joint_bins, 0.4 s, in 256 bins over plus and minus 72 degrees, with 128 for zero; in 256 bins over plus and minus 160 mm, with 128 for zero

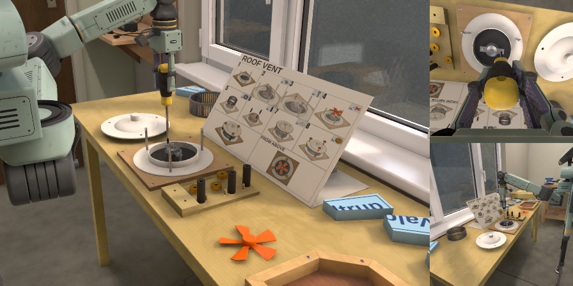R joints -84 108 70 83 74 111 169, 629 341 228, 0 0 -100, -11 99 0, 35. Torso joints 580. Base. Camera 135 -740 568, 47 78 -40, 86 -51 1

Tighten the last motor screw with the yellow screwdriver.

126 134 135 127 121 122 61 55 129 128 128 128
